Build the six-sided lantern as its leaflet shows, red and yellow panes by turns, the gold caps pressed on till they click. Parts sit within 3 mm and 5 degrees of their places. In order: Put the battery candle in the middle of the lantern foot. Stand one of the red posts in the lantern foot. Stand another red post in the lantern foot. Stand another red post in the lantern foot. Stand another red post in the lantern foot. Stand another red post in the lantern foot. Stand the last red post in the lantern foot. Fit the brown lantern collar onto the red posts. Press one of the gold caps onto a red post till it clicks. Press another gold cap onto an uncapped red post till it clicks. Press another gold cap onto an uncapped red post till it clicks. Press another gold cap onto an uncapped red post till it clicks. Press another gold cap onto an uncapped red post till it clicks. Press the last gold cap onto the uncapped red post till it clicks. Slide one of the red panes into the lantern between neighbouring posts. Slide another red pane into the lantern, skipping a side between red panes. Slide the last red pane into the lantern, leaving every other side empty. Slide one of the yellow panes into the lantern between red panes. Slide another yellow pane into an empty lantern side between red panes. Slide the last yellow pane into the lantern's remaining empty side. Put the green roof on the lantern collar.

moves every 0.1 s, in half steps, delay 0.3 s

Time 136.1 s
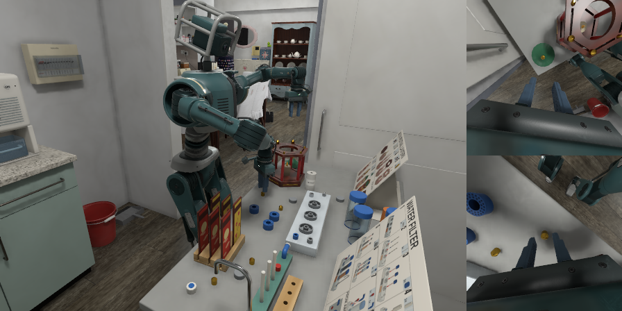C522 R538650513500600500465500594033e517567447 L584588599500600500405500470033e548540665

R500512500
hold
R500500500
R500500500500500500467
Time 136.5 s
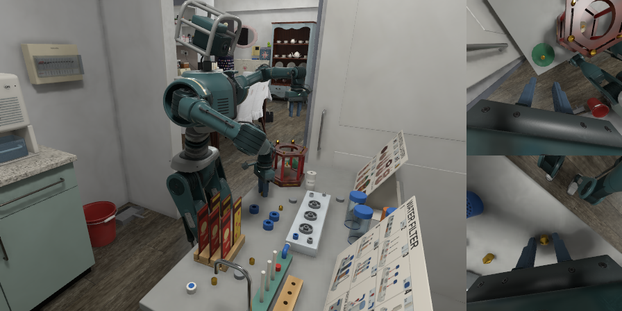C522 R539656513501600499465501594033e517571449 L585588599500600500405500470033e548540665

hold
R500500500
hold
hold
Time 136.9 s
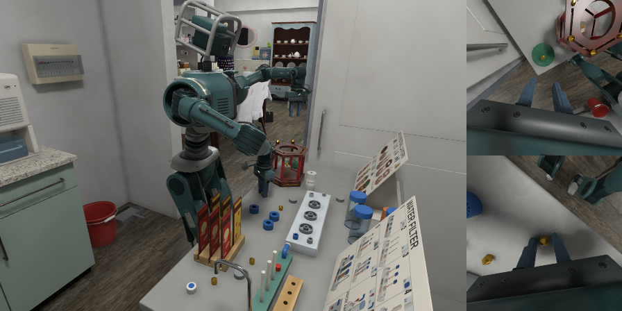C522 R539656513501600499465501594027e517571449 L584588599500600500405500470033e548540665

hold
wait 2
R500480500
R502454504500498500500
R507426516500494500500e514454504
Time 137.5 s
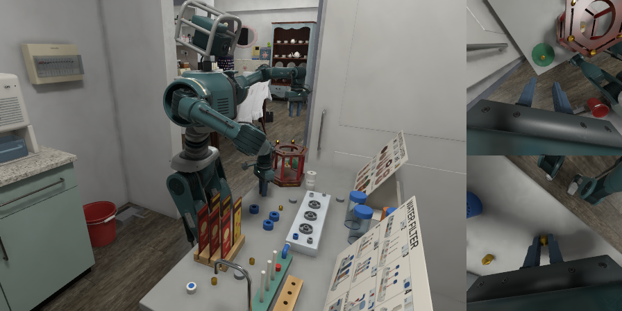C522 R539656513501600499465501594016e517571449 L584588599500600500405500470033e548540665

R511410531500490500500
R515404547499488502500
R519406559501488503500
R525410570500488500500
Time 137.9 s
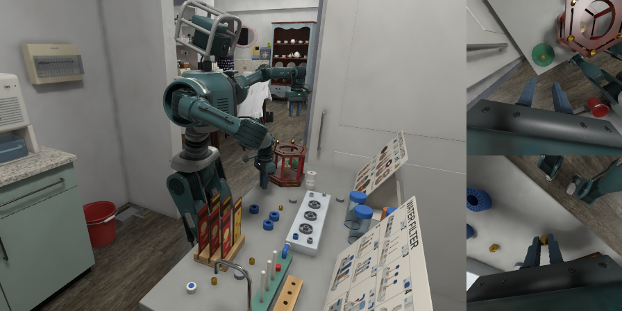C522 R540645516502600500463501593016e518566448 L584588599500600500405500470033e548540665

R526416578500488500500
R528420584500490500500e540458572 Le500500500
R529424585500490500500e536460577
R529430582500488500500e529466575
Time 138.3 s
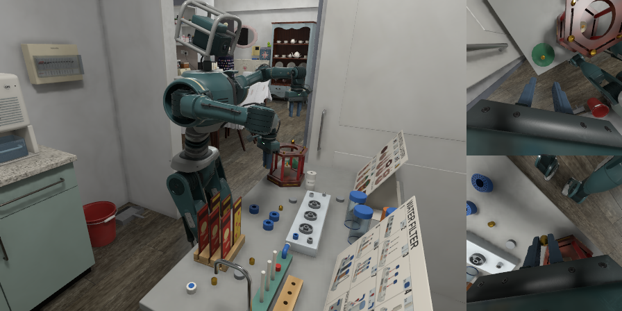C522 R544626528501600500455501589016e525556456 L584588599500600500405500470033e548540665

R526440575500490500500e523474572
R521458561500492500500e516484557
R517476544e511490542
R508506524e505502522
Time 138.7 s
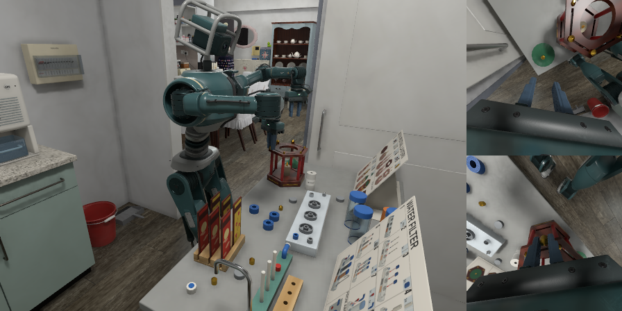C522 R549611546500600499448501585016e532548471 L584588599500600500405500470033e548539665

R504522509501498498500
R500522500
R501512498
R500506500
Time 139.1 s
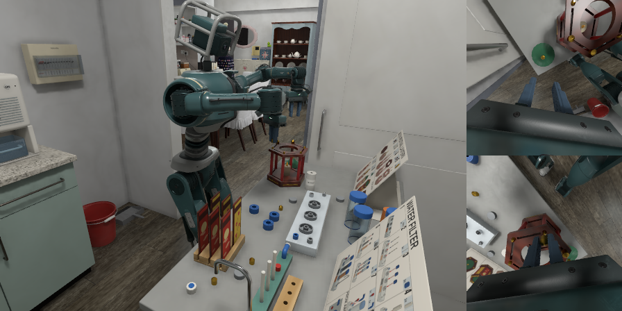C522 R552608554500600500446500584016e535546481 L584588599500600500405500470033e548540665

hold
hold
hold
hold
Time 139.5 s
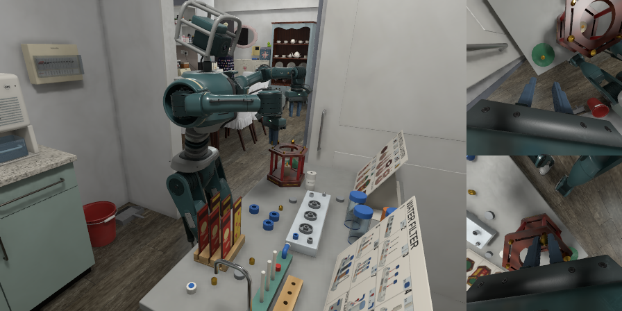C522 R552610554501600500445500584016e535548481 L584588599500600500405500470033e548540665

R499504497
R499510497
R500520500
R499526502
R499528502
R500526500
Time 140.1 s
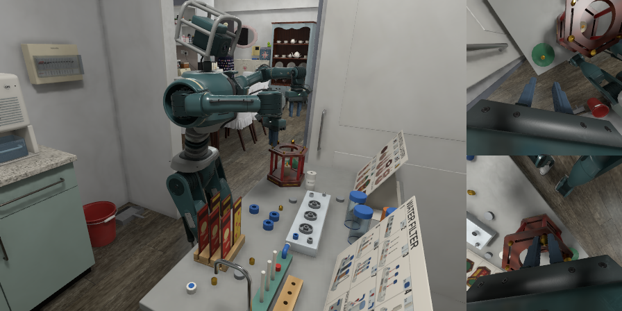C522 R552612553501600500445501584016e535548481 L584588599500600500405500470033e548540665

R499522497499500502500
R499518497
R499508497
R499498497
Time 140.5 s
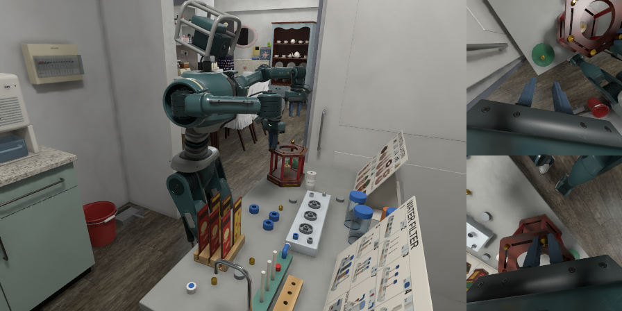C522 R552615554501600500445500584016e535550481 L584588599500600500405500470033e548540665

R499494497
R500494500
hold
R500498500
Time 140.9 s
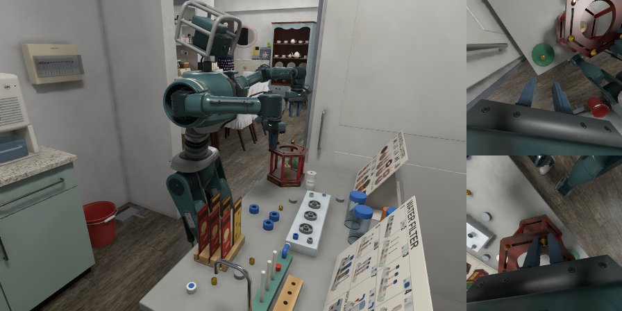C522 R552615553500600500445500584016e535551481 L585588599500600500405500470033e548540665

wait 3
R500504500
R500508500500500500517
hold
hold
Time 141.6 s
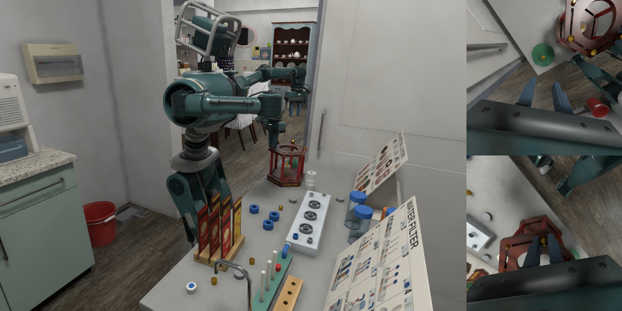C522 R552614553500600500445500584016e535550481 L585588599500600500405500470033e548540665

hold
R500496500
R500476500
R499456497
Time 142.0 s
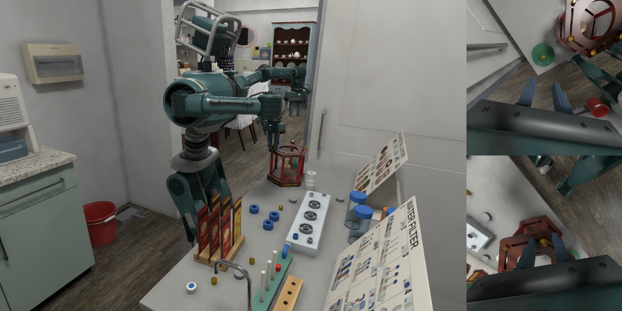C522 R552615553500600500445500584033e535551481 L585588599500600500405500470033e548540665

R500452488501500498500
R500466474503500495500
R501488449507500493500e482488439
R502508426508500491500
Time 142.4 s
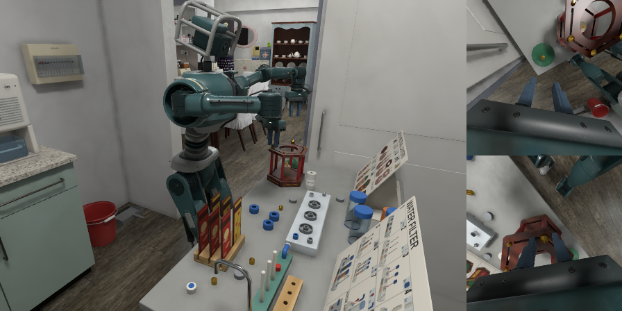C522 R552611553500600500445500584033e535549481 L585588599500600500405500470033e548540665

R504526408507498488500
R502540400507498488500
R502546400507498488500
R500550398509500486500
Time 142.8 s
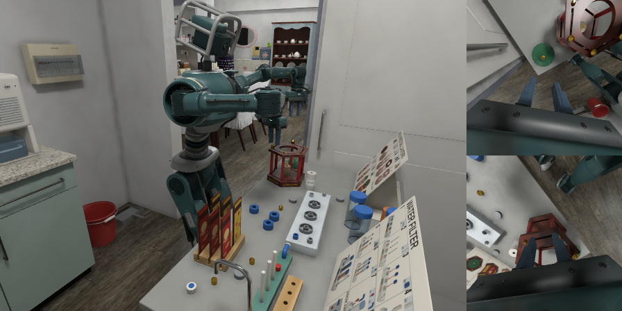C522 R553607544506600504445500584033e531546469 L585588599500600500405500470033e548540665

R502550400509500486500e423524409
R502552400509498486500
R503554402509498486500
R501556404510498488500
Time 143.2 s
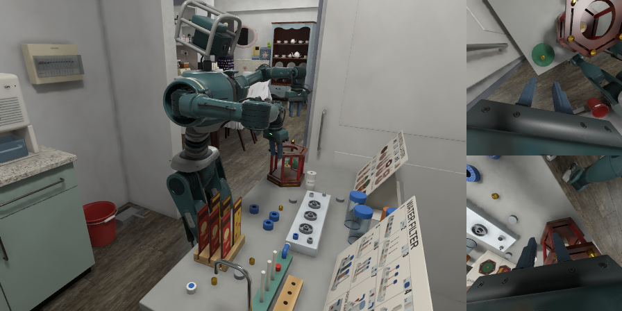C522 R553616523515598510444500583033e519552448 L585588599500600500405500470033e548540665

R501562404510500488500
R503564409509500486500
R502568426507500488500e434522473
R503566443506498490500
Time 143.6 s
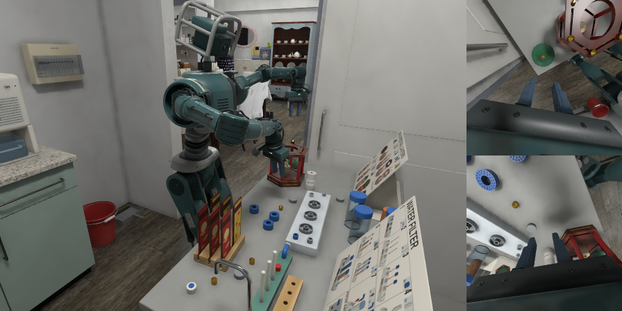C522 R553628502524596517443500582033e500558432 L585588599500600500405500470033e548540665

R501558468504498493500
R500546488502500497500
R501528498
R500514500
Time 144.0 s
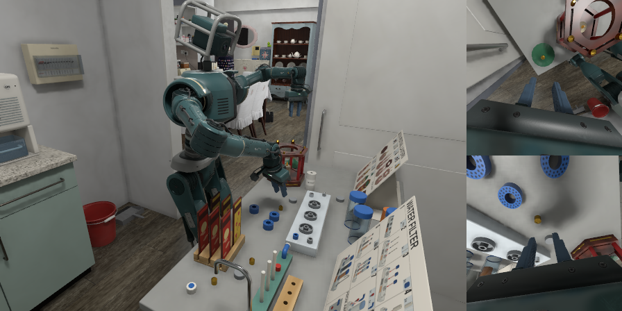C522 R554641486532592522442500582033e486563425 L585588599500600500405500470033e548540665

hold
hold
R502500501
hold
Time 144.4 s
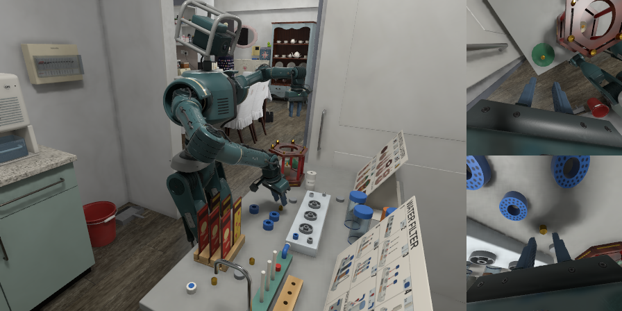C522 R554648484533591523442500582033e485567426 L585588599500600500405500470033e548540665

hold
hold
R502520501
R503536502
R503538502
